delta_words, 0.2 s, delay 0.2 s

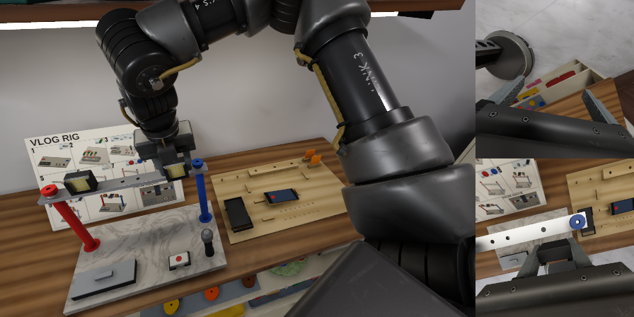R -148 336 392, -1 97 24, 96 -6 28, 51. L -511 384 -102, 0 100 0, -91 0 42, 110. Base. Head -38 38. Camera 619, 0 62 79, 100 0 0

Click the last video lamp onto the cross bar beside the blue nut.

R left 26 up 1 away 31 tipnear 2 tipleft 3 close 10 L right 1 up 1 away 1
